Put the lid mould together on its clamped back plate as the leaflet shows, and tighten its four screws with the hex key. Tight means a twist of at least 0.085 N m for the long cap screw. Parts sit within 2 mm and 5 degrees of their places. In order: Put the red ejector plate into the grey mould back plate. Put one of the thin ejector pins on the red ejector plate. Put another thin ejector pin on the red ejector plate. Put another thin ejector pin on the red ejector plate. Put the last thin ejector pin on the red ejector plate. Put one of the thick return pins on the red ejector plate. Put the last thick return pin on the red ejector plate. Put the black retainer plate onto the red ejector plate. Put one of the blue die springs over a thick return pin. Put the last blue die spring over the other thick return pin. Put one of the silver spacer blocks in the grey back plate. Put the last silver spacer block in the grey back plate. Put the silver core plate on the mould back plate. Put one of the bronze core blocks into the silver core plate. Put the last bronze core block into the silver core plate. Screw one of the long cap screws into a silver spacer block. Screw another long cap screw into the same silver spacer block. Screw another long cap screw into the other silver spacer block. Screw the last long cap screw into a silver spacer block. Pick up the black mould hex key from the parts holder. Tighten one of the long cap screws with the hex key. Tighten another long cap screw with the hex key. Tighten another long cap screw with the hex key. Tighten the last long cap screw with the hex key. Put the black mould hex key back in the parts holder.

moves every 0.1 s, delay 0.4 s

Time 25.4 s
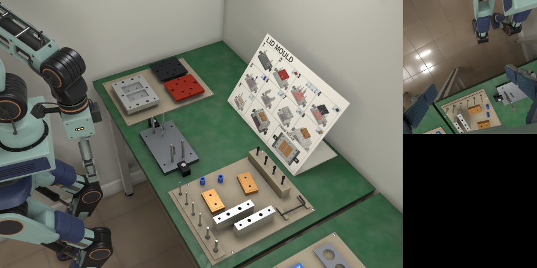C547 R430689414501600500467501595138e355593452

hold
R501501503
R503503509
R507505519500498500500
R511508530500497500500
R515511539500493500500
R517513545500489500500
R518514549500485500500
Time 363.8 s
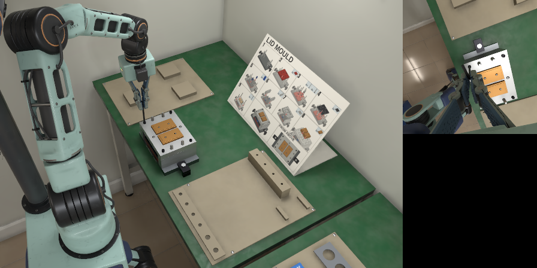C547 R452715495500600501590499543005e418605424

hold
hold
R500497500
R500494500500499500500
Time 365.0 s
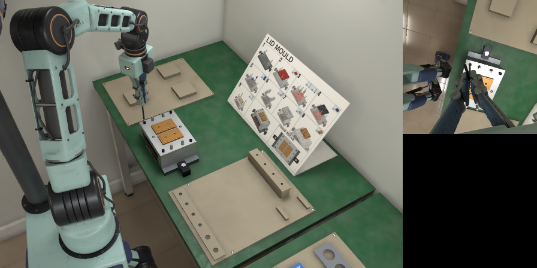C547 R452709495500600499540501592004e422603422

R508500506500445500500
R509501506500445500500
R509500506500445501500
R509500506500445501500
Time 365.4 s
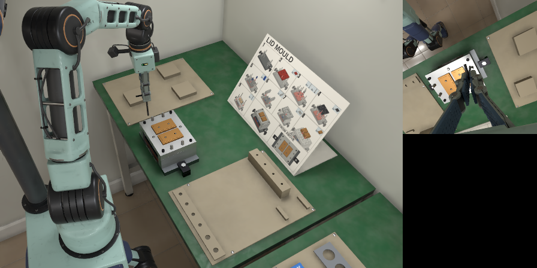C547 R456708497500600498459502591004e427603423

R509500506500446500500
R509500506500446500500e510503503
R509500506500446501500e510503503
R508500506500445501500
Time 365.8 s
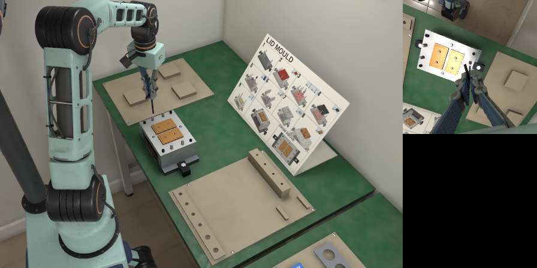C547 R460708500501600499405502531004e433603424

R509500506500445500500
R509500506500445500500
R509500506500444501500
R509500506500446501500
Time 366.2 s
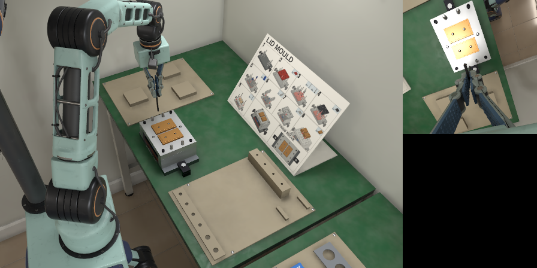C547 R464708503501600500413501452004e438605425

R509501506500446500500
R509502506500445500500e512505504
R508504505500447501500e512506504
R507507505500451501500
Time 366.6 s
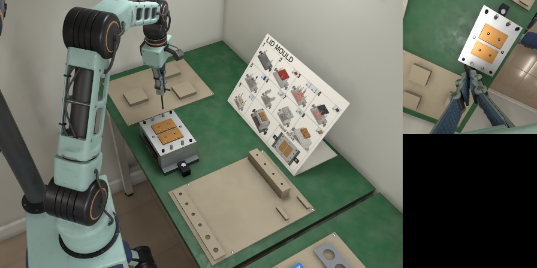C547 R467708505501600501477501403004e445606426

R505509503500467500500
R502508501501484500500
R500504500501495500500
hold
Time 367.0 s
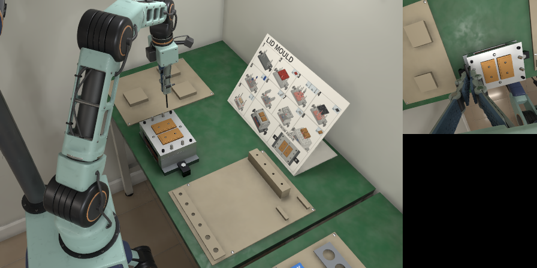C547 R471709508500600501555500416004e451608428

hold
R502501496499500500500
R505501493499499500500
R504501495
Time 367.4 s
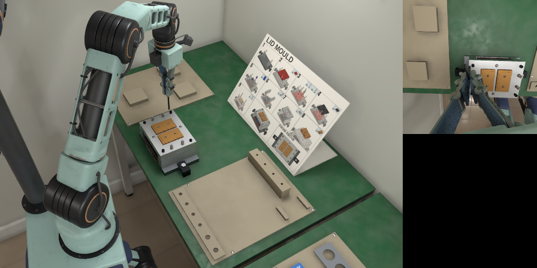C547 R472712508500600501573501431004e454610428

R501501499
R500504500
R500506500500501499500
R500504500500506500500
R500501500500514500500
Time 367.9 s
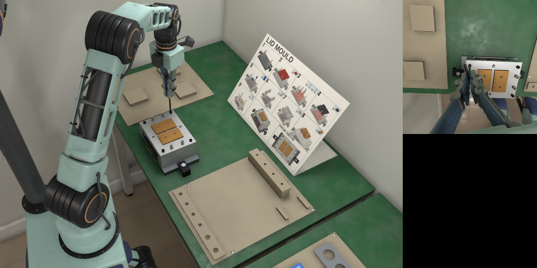C547 R473712507500600501573500432004e454609427

R500501500500531500500
R500501500500548499500
R500501500499555499500
R500501500499557499500e485500506
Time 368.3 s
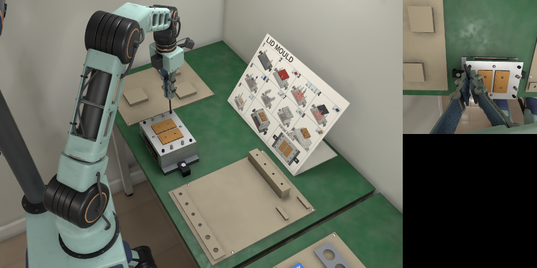C547 R473714507501600501570500429004e454610428

R500501499500558499500
R500501499500558499500
R500501500499558499500
R500501500499558500500
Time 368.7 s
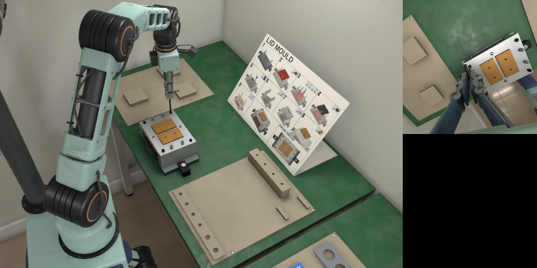C547 R473714507501600500515500401004e451609429

R500501500499558499500e486502507
R500501499500557499500
R500501499499557499500
R501501499499557500500
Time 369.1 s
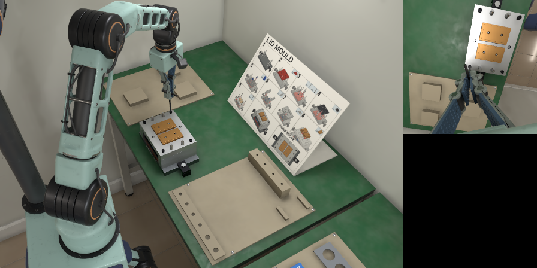C547 R473714507501600500434501425004e445609431

R501501500499558500500e486505508
R500501500499558499500
R500501500499557499500
R500501499500558499500
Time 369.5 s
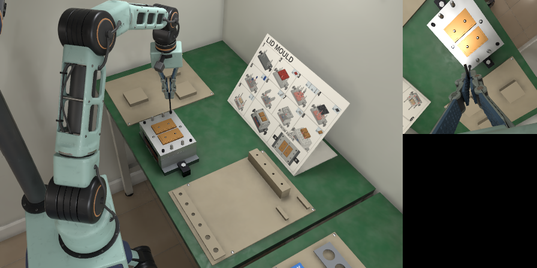C547 R473714507501600500400501503004e440610433

R500501499500558499500
R500501500499558499500
R500501500499558499500e484508509
R500501499500558499500
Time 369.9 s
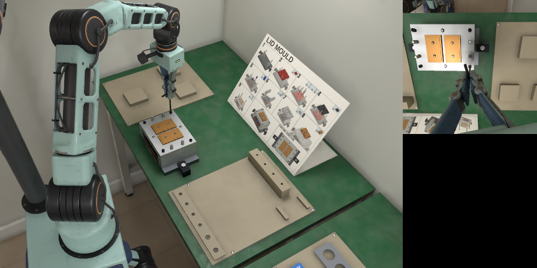C547 R473714507500600499438501578004e434612436

R500501499500557499500
R500501500499558499500
R500501500499558499500e484511509
R500501500499553499500
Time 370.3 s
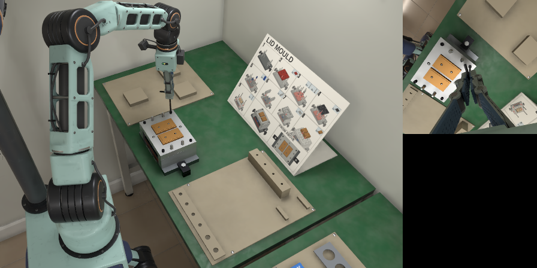C547 R474714507500600499521501598004e429614438

R500500499500534499500
hold
hold
R501500500499500500500
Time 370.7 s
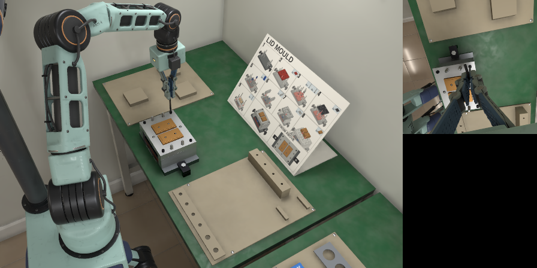C547 R473714507500600500588500547004e423617441

hold
hold
R500500499500495500500
R500499500499491500500
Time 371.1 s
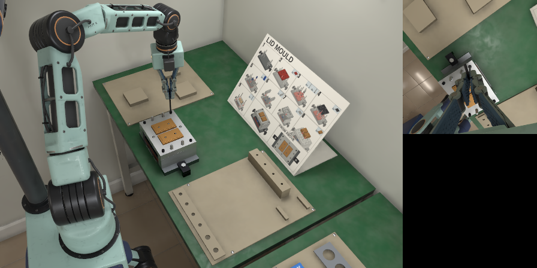C547 R473714507500600501598500519004e420618442

R500497500499493500500
R500495500499494500500
R500495499500482500500
R500497500500467500500
